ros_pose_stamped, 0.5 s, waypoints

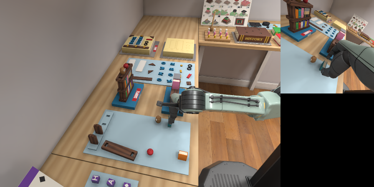R 514 -74 69, 17 -4 -98, -10 -100 2, 27, tips 19 25 148, 19 88 150, 8 52 89, -13 49 80. Camera 582 487 690, 9 -75 -66, -100 -9 -3
pose: {position: {x: 0.5136, y: -0.0736, z: 0.0693}, orientation: {x: 0.995, y: -0.048, z: 0.086, w: 0.014}}
gripper: {position: 0.0265}
thumb: {thumb_x: 0.0190, thumb_y: 0.0245, thumb_z: 0.1484}
index: {index_x: 0.0193, index_y: 0.0879, index_z: 0.1497}
middle: {middle_x: 0.0083, middle_y: 0.0525, middle_z: 0.0894}
ring: {ring_x: -0.0133, ring_y: 0.0486, ring_z: 0.0796}

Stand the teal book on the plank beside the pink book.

pose: {position: {x: 0.5128, y: -0.0734, z: 0.0435}, orientation: {x: 0.995, y: -0.048, z: 0.086, w: 0.014}}
gripper: {position: 0.0267}
thumb: {thumb_x: 0.0192, thumb_y: 0.0252, thumb_z: 0.1484}
index: {index_x: 0.0195, index_y: 0.0872, index_z: 0.1497}
middle: {middle_x: 0.0083, middle_y: 0.0526, middle_z: 0.0897}
ring: {ring_x: -0.0133, ring_y: 0.0481, ring_z: 0.0790}
